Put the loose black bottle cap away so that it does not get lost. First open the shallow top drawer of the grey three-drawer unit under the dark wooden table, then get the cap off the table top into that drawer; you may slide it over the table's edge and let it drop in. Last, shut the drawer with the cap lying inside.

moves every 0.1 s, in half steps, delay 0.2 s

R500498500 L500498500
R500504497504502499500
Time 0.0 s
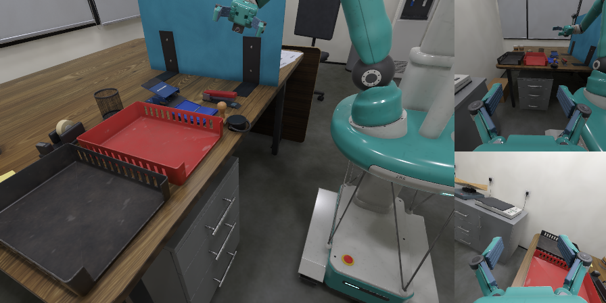C538 R500527415483507402407467514096e565487442 L619550313408507537538503593096e701495335

R499514490511504498500
R501526480519508496500
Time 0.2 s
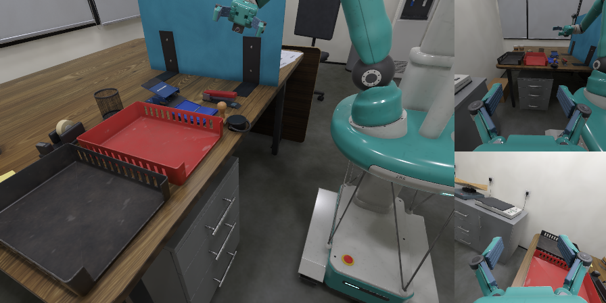C538 R500527415483507402407467514096e565487442 L620550313407507537538503593096e701495335

R501536472526512495500
R504546466531512496500
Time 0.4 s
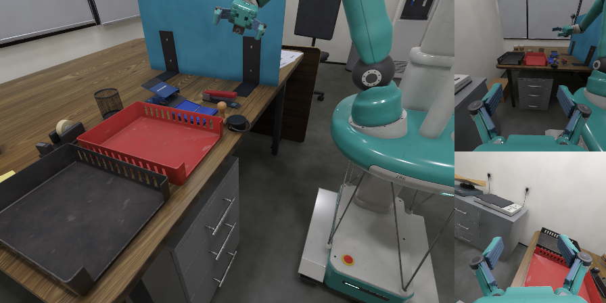C538 R500528414481511402407467514096e566486441 L619550313408507537538503593096e701495335

R503550462536512494500
R504554461537512493500
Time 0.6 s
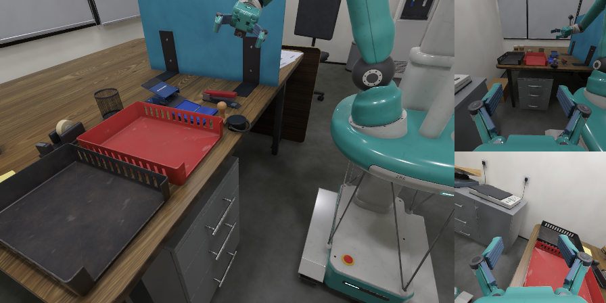C538 R500533410477522405407468515096e569485440 L619550313408507537538503593096e701495335

R504556461537512493500
R503558462537512496500
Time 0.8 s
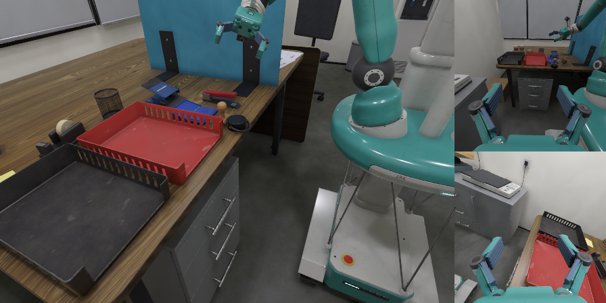C538 R500539406474535410407468515096e573483438 L619550313408507537538503593096e701495335

R503560462537514496500
R504562463535516497500
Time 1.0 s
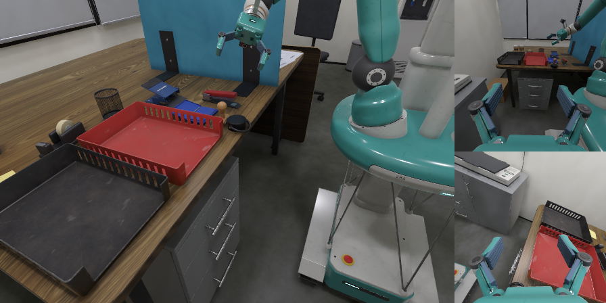C538 R501544403472544415406468515096e578482437 L619550313408507537538503593096e701495335

R504566466534516498500
R504572469534516498500
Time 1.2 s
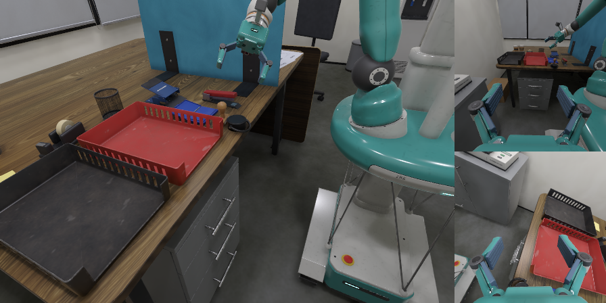C538 R501552397468558425407468515096e581481437 L619550313408507537538503593096e701495335

R505578470533518500500
R510586469531518501500
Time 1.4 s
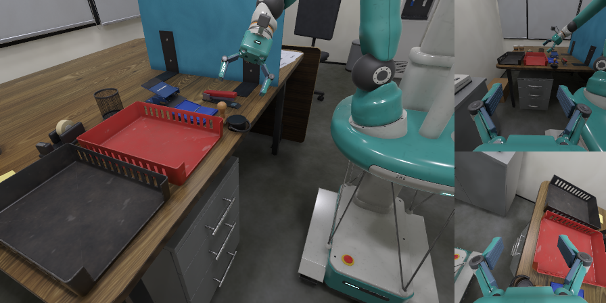C538 R502560394464567435407466516096e582481439 L620550313408507537538503593096e701495335

R512594472530518500500
R515598472527516502500
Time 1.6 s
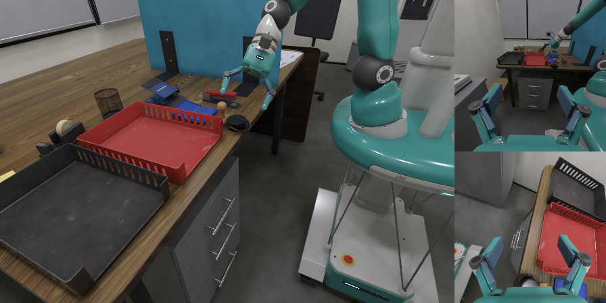C538 R502569390460574446408464518096e580482440 L619550313408507537538503593096e701495335

R515598472524514505487
R517600474521514508500
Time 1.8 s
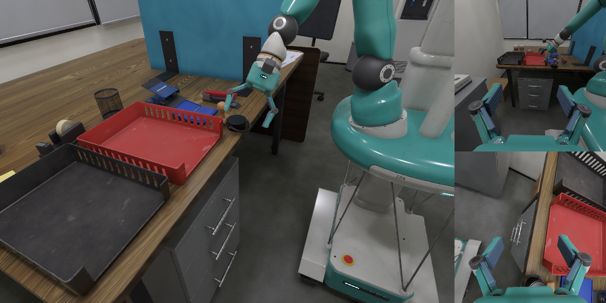C538 R504579387458579456409462520096e575483440 L620550313407507537538503593096e701495335

R514598474518512511474
R508598473512510513500
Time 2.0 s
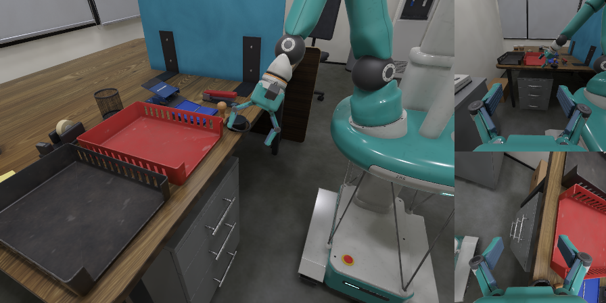C538 R505587385455581463411460520096e567485436 L619550313407507537538503593096e701495335

R504600477511510515470
R496602484508510517500
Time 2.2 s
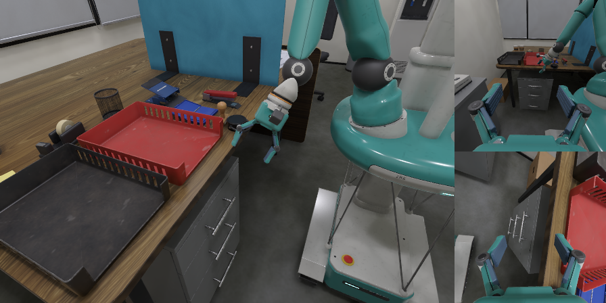C538 R507598382451582471413455521087e557489429 L619550313407507537538503593096e701495335

R488602492506512519483
R482600501505512520500
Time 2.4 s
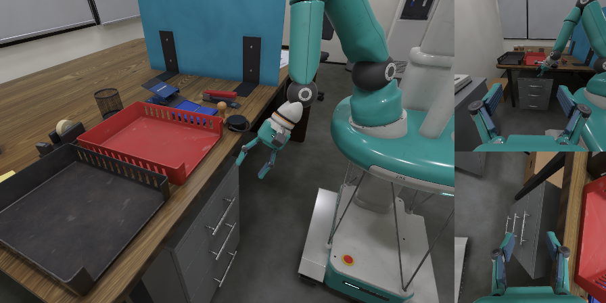C538 R507612378444580477417449523057e547496420 L619550313407507537538503593096e701495335

R480600508505512520478
R480602516506512519500
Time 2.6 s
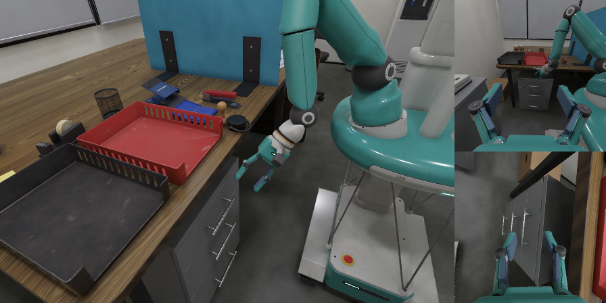C538 R506623378438576481422443525046e537507411 L619550313407507537538503593096e701495335

R481602523506512519500
R479590525504512516500
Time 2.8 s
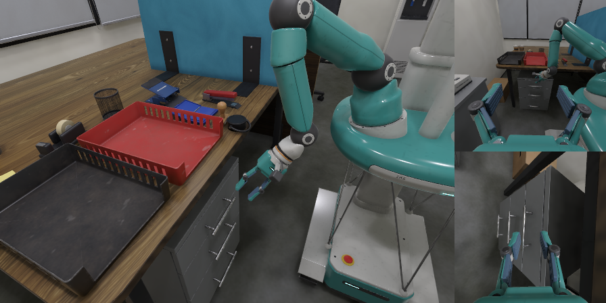C538 R504634378432572485427437527032e529520403 L619550313407507537538503593096e701495335

R481574523502510511500
R479554519504506507500
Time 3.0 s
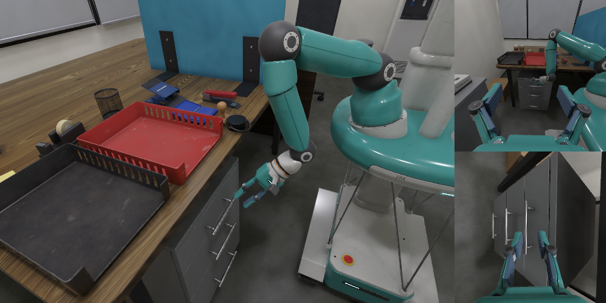C538 R502645381427568490432432529030e523534398 L619550313407507537538503593096e701495335

R480538511
R486520505501500501500
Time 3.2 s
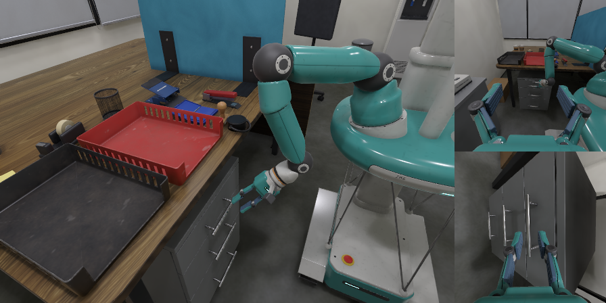C538 R500651382425566492435430530030e520545397 L619550313407507537538503593096e701495335

R494506503
hold
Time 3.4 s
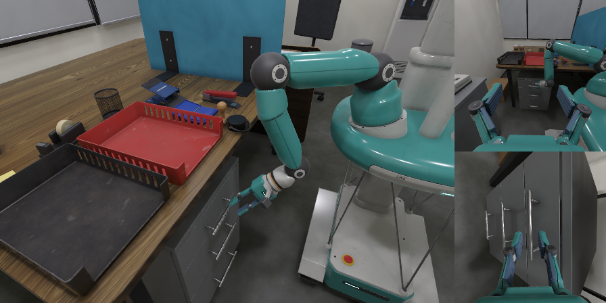C538 R498656384424565494437429530030e519551398 L619550313408507537538503593096e701495335

hold
hold
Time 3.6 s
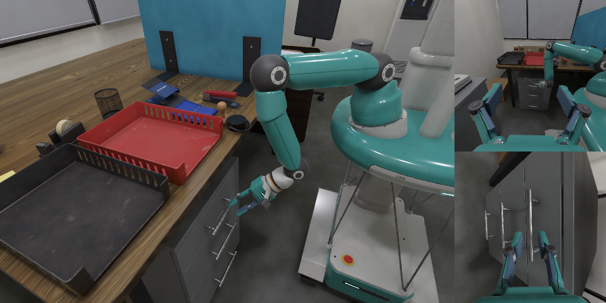C538 R497657384424564494437428530030e519552398 L619550313408507537538503593096e701495335

hold
hold
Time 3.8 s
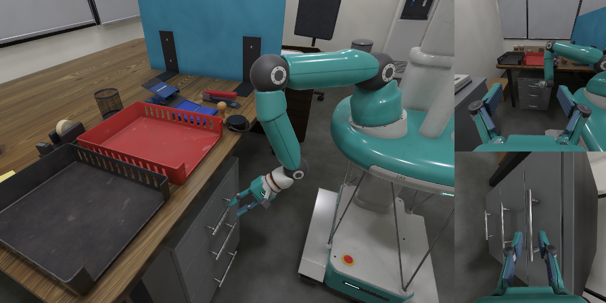C538 R497657384424564494437428529030e519552398 L619550313408507537538503593096e701495335

R500496500
R500494500
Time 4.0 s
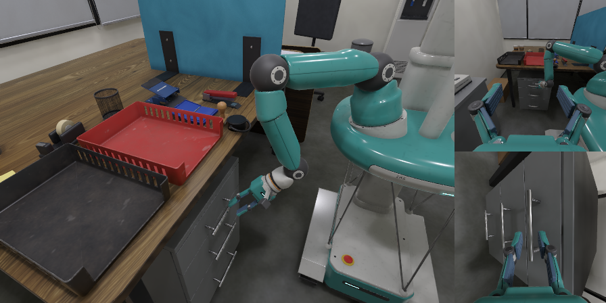C538 R497657384424565494437428529030e519552398 L619550313408507537538503593096e701495335

hold
hold
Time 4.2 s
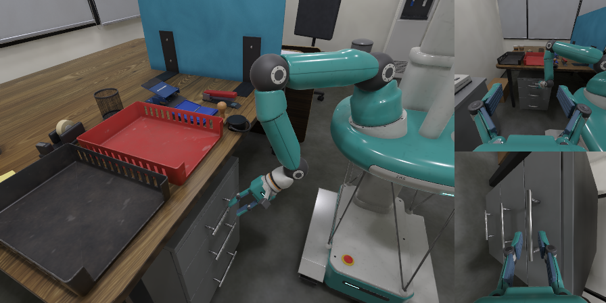C538 R497657384424565494437428530030e519551398 L619550313408507537538503593096e701495335

R499500501
R484512501
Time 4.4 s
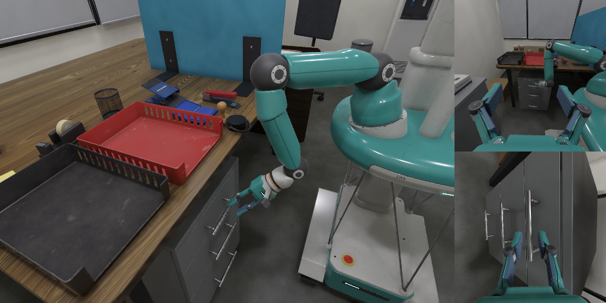C538 R497656384424565494437428529030e519551398 L619550313408507537538503593096e701495335

R469526502500502500500
R459534500
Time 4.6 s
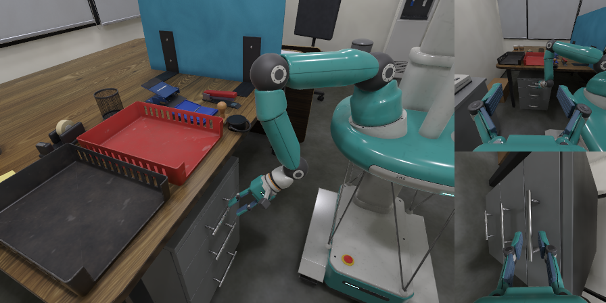C538 R496657384424565494437428529030e519551398 L619550313408507537538503593096e701495335

R458534498
R466526499
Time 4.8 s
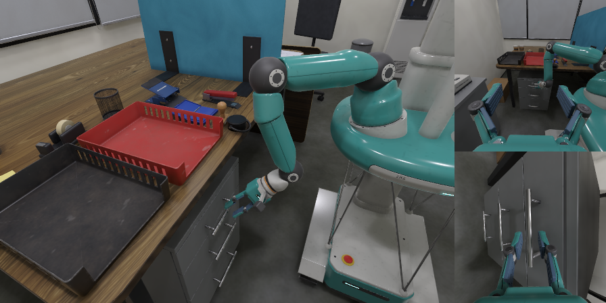C538 R494659384424565494437428530030e518554399 L619550313408507537538503593096e701495335

R477516499499500501500
R489506500
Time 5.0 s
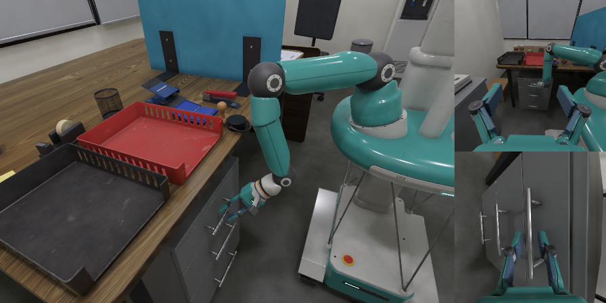C538 R488664384424564494437428530030e518557400 L619550313408507537538503593096e701495335

hold
hold
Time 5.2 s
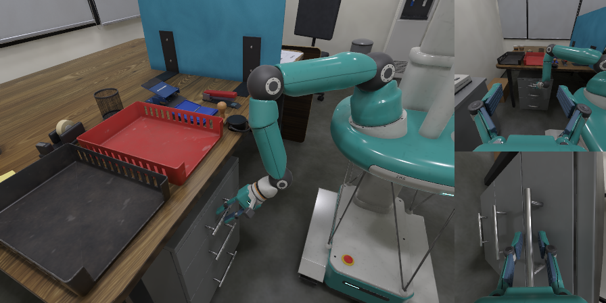C538 R486666384423564494437428530030e517559401 L619550313408507537538503593096e701495335

R501498501500500500470
hold
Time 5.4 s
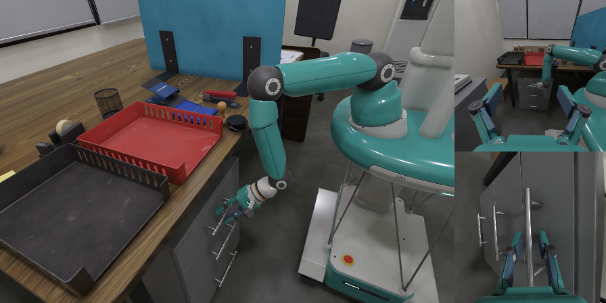C538 R486666384423564494438428530030e517559401 L619550313408507537538503593096e701495335

hold
hold
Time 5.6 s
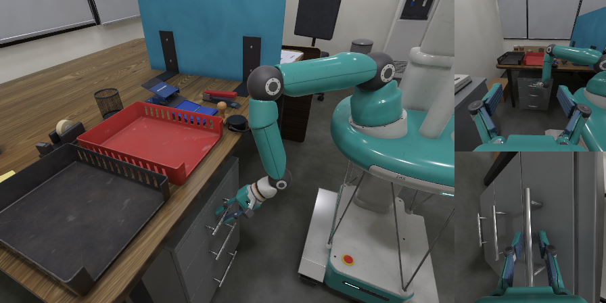C538 R486666384423564494438428530030e517559401 L619550313408507537538503593096e701495335

hold
hold
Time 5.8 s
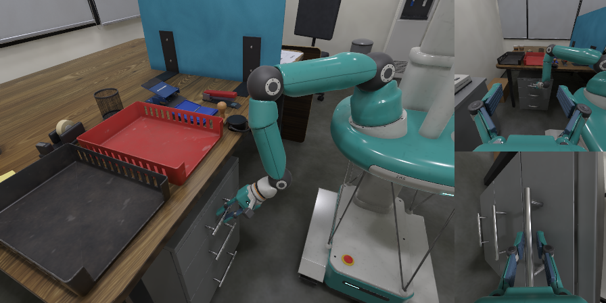C538 R486666384423564494438428530017e517559401 L619550313408507537538503593096e701495335

R500496500
R506496497
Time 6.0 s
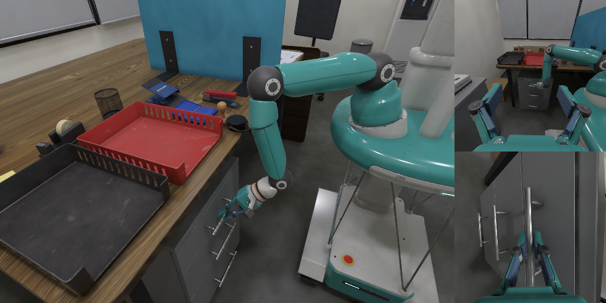C538 R486666384424564494437428530011e517559401 L619550313408507537538503593096e701495335

R514496492
R530496486
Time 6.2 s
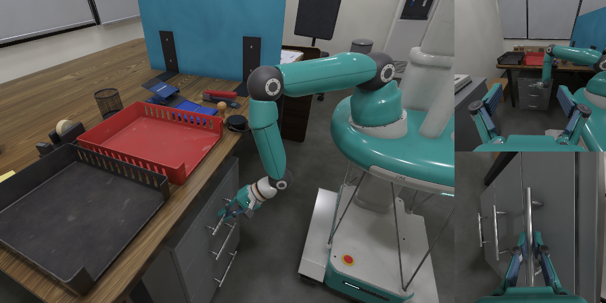C538 R486666384424564494437428530011e517559401 L619550313408507537538503593096e701495335

R548496478
R569496466
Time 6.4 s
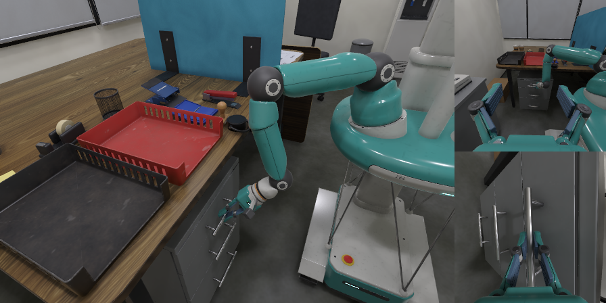C538 R486666383423564495438428530011e517559401 L619550313408507537538503593096e701495335

R581496461
R587496458
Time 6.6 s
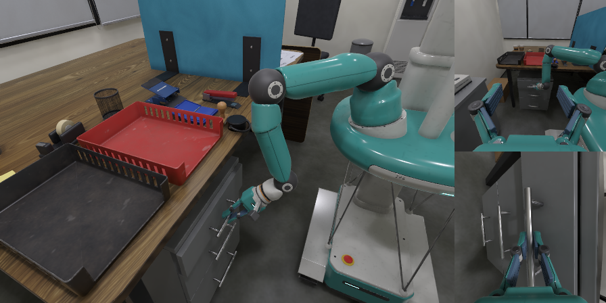C538 R490666382423564495438428531011e518560398 L619550313408507537538503593096e701495335

R591496457
R594496454
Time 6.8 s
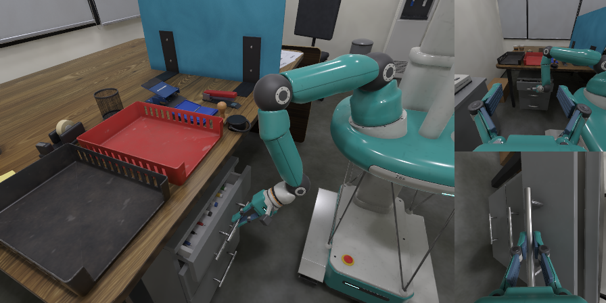C538 R498666378423564495438428531011e521561392 L619550313408507537538503593096e701495335

R591496457
R579496462
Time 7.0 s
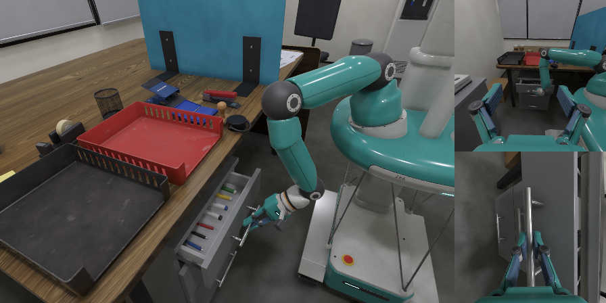C538 R509666372423564495438428531011e525563384 L619550313408507537538503593096e701495335

R569496466
R558496471
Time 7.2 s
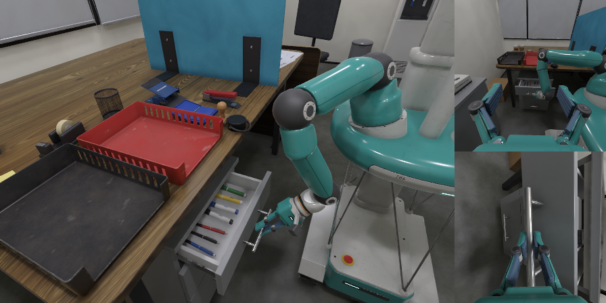C538 R516666369423564495438428531011e530564375 L619550313408507537538503593096e701495335

R549496476
R536496483
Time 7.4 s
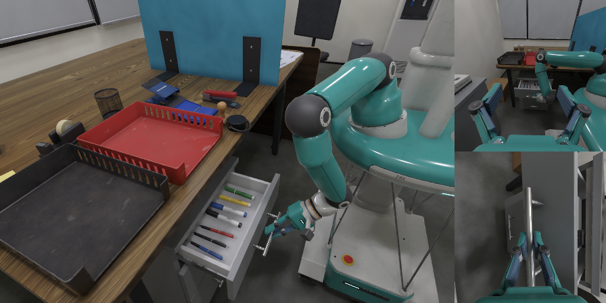C538 R523666366423564495438428531011e536564369 L619550313408507537538503593096e701495335

R525496488500498500519
R513496493
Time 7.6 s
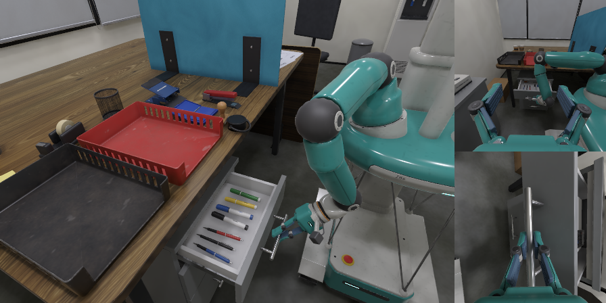C538 R530666363423564495438428530011e541565364 L619550313408507537538503593096e701495335

hold
R503498500
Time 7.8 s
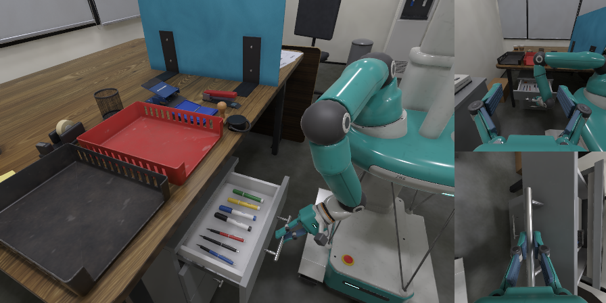C538 R532666362423564495438428530011e543565362 L619550313408507537538503593096e701495335

hold
hold
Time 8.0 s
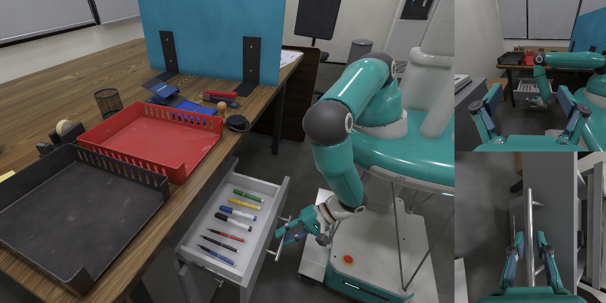C538 R532666361423564494438428530029e544565361 L619550313408507537538503593096e701495335

hold
hold
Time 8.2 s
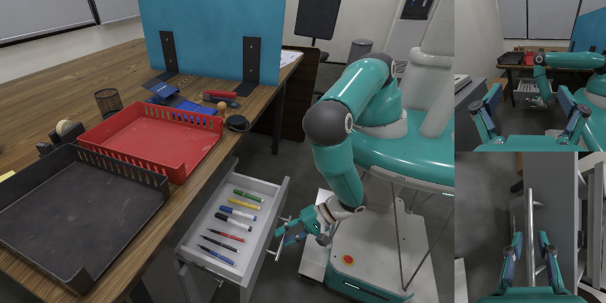C538 R532666361423564494438428530030e544565361 L619550313408507537538503593096e701495335

R518478499496502498500
R538456497492504497500
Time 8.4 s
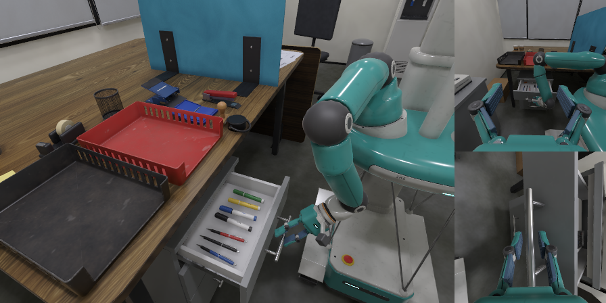C538 R532666361423564494438428530030e544565361 L619550313408507537538503593096e701495335

R544434495483510491500
R534420496475516488500
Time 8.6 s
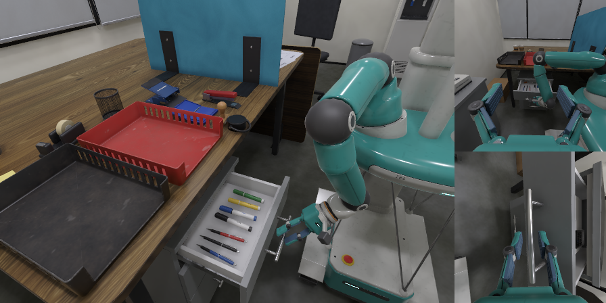C538 R535664361424564494437429532030e545563360 L619550313408507537538503593096e701495335

R517414498472522485500
R501416504475526485500
